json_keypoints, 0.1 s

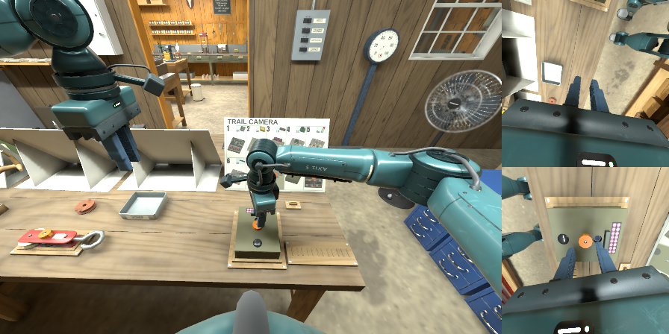R 436 -22 977, 0 1 -100, 98 20 0, 38. L 393 233 1204, 1 3 -100, -100 1 -1, 18. Base. Head 0 37. Camera 116 0 1398, 80 0 -61, 0 -100 0
{"right": {"points": [435.8, -23.9, 1096.6, 407.6, -28.3, 976.4, 464.5, -16.5, 976.7]}, "left": {"points": [391.6, 230.4, 1323.7, 374.1, 233.7, 1203.5, 412.4, 233.2, 1204.1]}, "base": [0.0, 0.0, 0.000], "head": [0.001, 0.650]}

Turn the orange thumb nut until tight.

{"right": {"points": [430.9, -35.7, 1141.7, 402.7, -40.2, 1021.6, 459.6, -28.3, 1021.9]}, "left": {"points": [391.4, 230.2, 1323.6, 374.0, 233.5, 1203.4, 412.3, 233.1, 1203.9]}, "head": [0.004, 0.649]}
